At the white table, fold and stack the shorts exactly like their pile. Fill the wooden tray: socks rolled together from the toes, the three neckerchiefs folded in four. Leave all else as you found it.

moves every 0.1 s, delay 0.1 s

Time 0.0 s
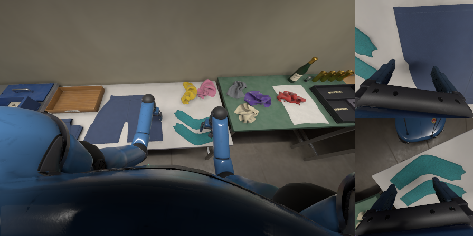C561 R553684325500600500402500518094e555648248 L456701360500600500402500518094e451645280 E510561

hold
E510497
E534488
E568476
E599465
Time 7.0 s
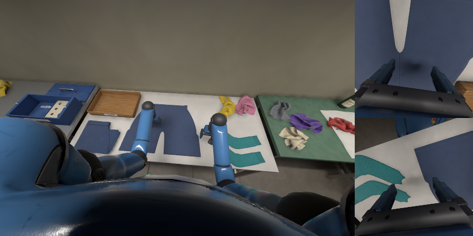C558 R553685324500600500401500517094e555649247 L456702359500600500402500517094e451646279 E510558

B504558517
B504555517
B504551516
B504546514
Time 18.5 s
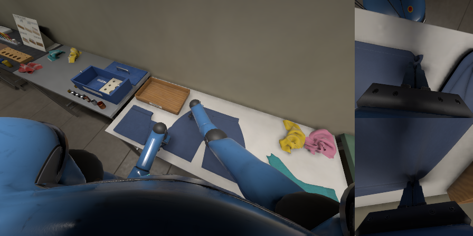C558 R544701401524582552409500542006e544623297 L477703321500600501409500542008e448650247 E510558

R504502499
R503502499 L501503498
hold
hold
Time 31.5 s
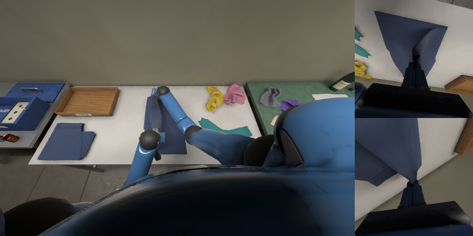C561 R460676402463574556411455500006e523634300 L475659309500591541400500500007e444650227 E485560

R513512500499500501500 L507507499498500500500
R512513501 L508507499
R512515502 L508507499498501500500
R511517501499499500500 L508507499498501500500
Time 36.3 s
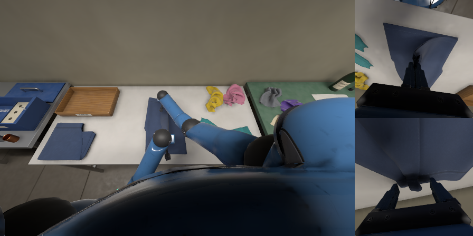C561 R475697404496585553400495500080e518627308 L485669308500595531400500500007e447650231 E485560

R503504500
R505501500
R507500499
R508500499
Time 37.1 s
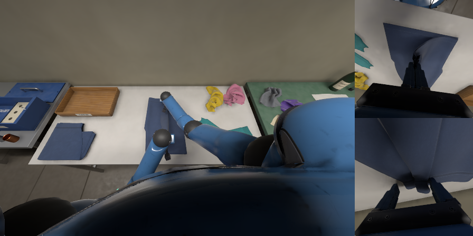C561 R481698404496585553400495500080e522630305 L485669308500595531400500500007e446650231 E485560

R516500499
R517499500
R518500500
R517500500
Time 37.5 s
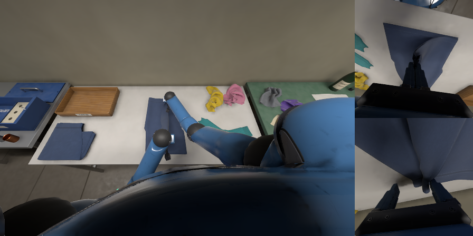C561 R488698404496585553400495500080e526633303 L485669308500595531400500500007e446650231 E485560

R511500500
hold
hold
hold
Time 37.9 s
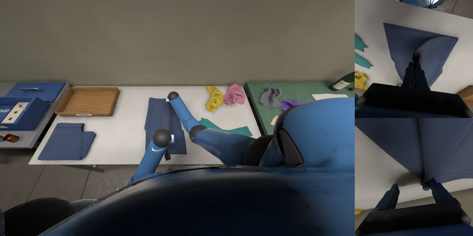C561 R492698404496585553400495500080e528634302 L485669308500595531400500500007e446650231 E485560

hold
hold
hold
hold
R502500500
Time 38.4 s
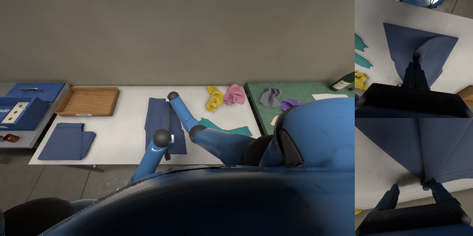C561 R492698404496585553400495500080e528634302 L485669308500595531400500500007e446650231 E485560

R504500500
R507500499
R510500499
R513500500
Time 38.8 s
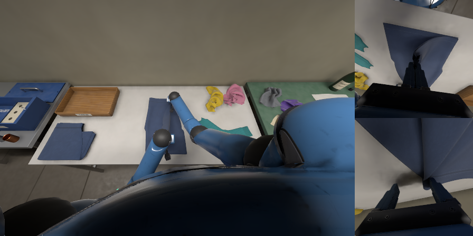C561 R494698404496585553400495500080e529635301 L485669308500595531400500500007e446650231 E485560

R515500500
R517500500
R517500500
R517500500
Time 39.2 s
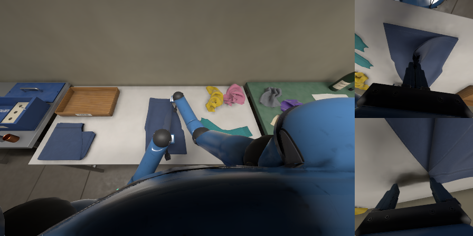C561 R501699404496585553400495500080e533637300 L485669308500595531400500500007e446650231 E485560

R517499500
R517494499
R516489497
R518483495
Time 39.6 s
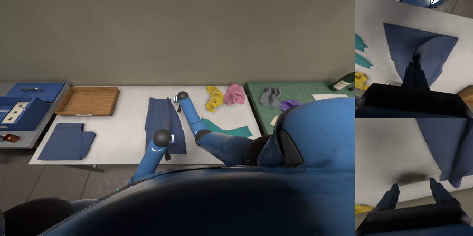C561 R509696404496585553400495500080e536639297 L485669308500595531400500500007e446650230 E485560

R519477493
R520477492
R520478491
R523482489499500500500
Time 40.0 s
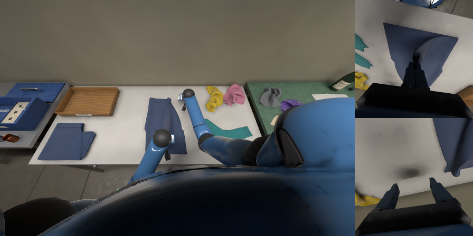C561 R518686400496585553400495500080e540642292 L485669308500595531400500500007e446650231 E485560

R525484486497500499500
R529485482496500499500
R531486478496500499500
R533486475496500499500
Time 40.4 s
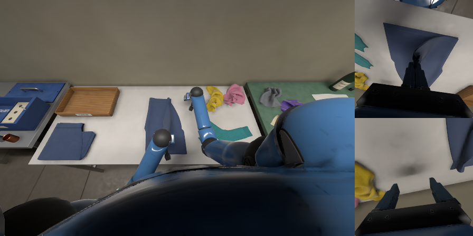C561 R530680392496587549400496500080e545644286 L485669308500595531400500500007e446650230 E485560

R535486472496500499500
R537486469497500499500
R537487468496500499500
R537488468496500499500
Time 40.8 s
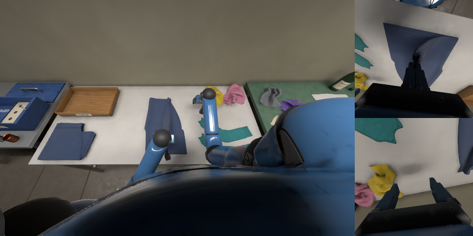C561 R546673379497590544400497500080e549647278 L485669308500595531400500500007e446650231 E485560

R536488468496500499500
R535489469496500499500
R533490470496501499500
R530491472496501499500
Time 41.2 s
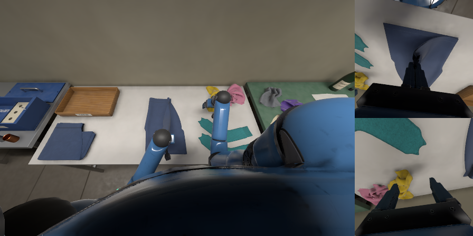C561 R561668366498592539400498500080e551648271 L485669308500595531400500500007e446650231 E485560

R527492474496500499500
R523494479496500499500
R519495483496500499500
R513496488496500499500
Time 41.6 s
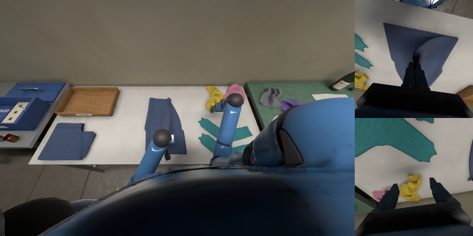C560 R571665356499594534400499500080e553649268 L485669308500595531400500500007e446650231 E485560

R508498492496500499500
R504499496
hold
hold
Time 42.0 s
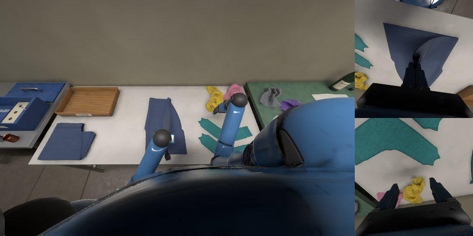C561 R573665354500595531400499500080e553649269 L485669308500595531400500500007e446650231 E485560

hold
L498500500 B499500499
L496500500500499500500 B498499496
L494499501500498500500 B497499493
L492499502500498500500 B497498490
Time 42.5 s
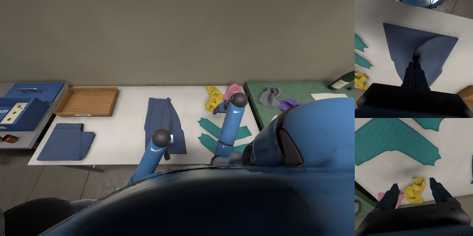C561 R573665354500595531400500500080e553649269 L484669308500595531400500499007e446650230 E485560

L489500502500498500500 B496498487
L487500502500497500500 B494497485
L485500503500496500500 B493497483
L484499502500496501500 B493497481
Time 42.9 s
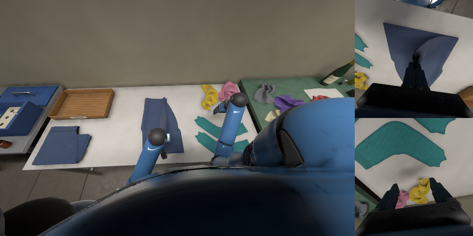C561 R573665354500595531400500500080e553649269 L478669310499595530400500494007e445650229 E485560

L483499502500496501500 B492497480
L482500502501496500500 B492497479
L481500502501496500500 B492496478
L481499502500496500500 B491496477
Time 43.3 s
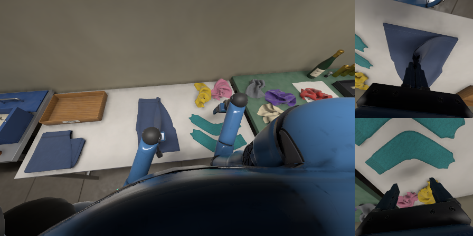C560 R573665354500595531400499500080e553649269 L470669311496595531401500488007e445650227 E485560

L481499502500495500500 B491496477
L481499501500495500500 B492497478
L481500501500496501500 B492497479
L483500501500496501500 B492497480
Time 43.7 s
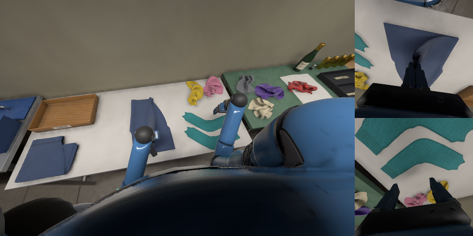C560 R573665354499595531400499500080e553649269 L461669312494595530402500482007e444650226 E485560

L484500501500496500500 B493497481
L486499500500497500500 B494497483
L488499500500497500500 B494497486
L490500500 B495498488
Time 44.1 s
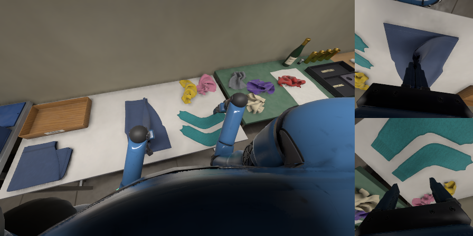C561 R573665354499595531400499500080e553649269 L455669312493595530403500477007e444649225 E485560

L492500500500498500500 B496499490
L494500500 B498499493
L496500500
hold
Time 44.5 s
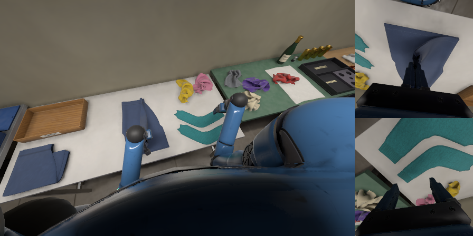C560 R573665354500595531400499500080e553649269 L453669312492595530403500475007e444649225 E485560

hold
hold
hold
hold
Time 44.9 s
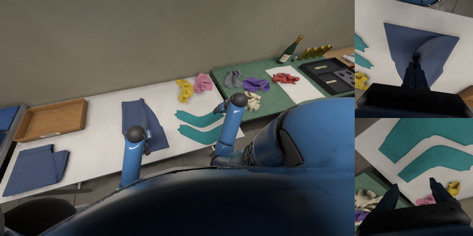C561 R573665354500595531400500500080e553649269 L453669312492595530403500475007e444649224 E485560

E504499
E522500
E545500
E560500
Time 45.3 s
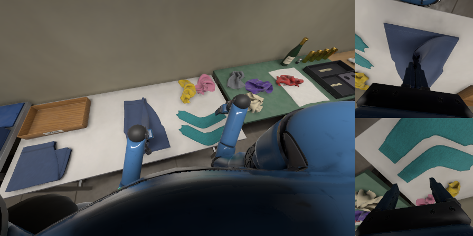C560 R582665348502595531400500508080e556649265 L459669315495595530402500482007e444649229 E489560

E553500
hold
hold
hold
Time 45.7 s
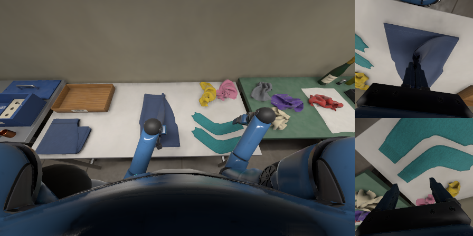C560 R602665331508595530403500526080e561649254 L475669321500595531400500500007e445649239 E500560

hold
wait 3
L502501499498500500500
L504503499497500500500
L508506498496500500500
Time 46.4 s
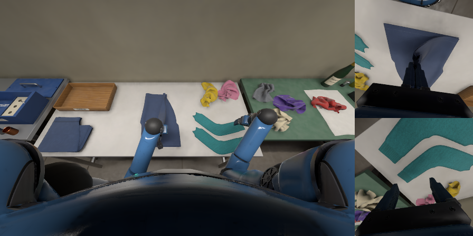C560 R603665331508595530403500526080e561649254 L476669321500596529400500501007e445650240 E500560

L511509497496500500500
L512511496496500500500
L513512496496500500500
L514513496496500500500
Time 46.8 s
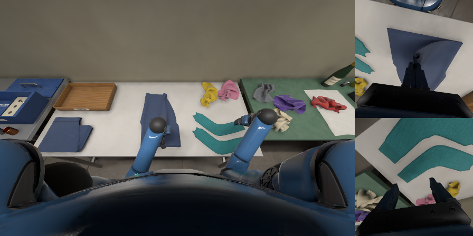C560 R603665331508595530403500526080e561649254 L481674320500597523400500501007e446650243 E500560

L514514496496500500500
L511514496496500500500
L509514497496500499500
L507514498496500499500
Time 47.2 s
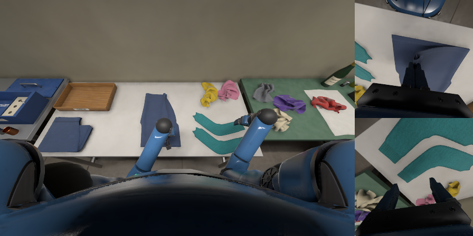C560 R603665331508595530403500526080e561649254 L486680318500599517400499501007e447650244 E500560

L506514498497500500500
L505515498497500500500
L505516498496500500500
L505517499496500500500
